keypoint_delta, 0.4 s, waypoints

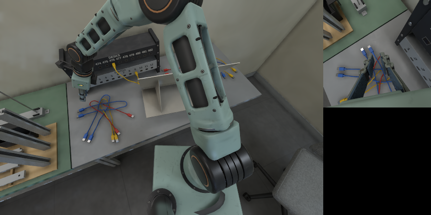R -389 542 370, -44 90 -3, -8 0 100, 22. Base. Camera 1405, 0 87 49, 100 0 0

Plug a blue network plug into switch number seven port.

R457540490521501471496501465 B500500500
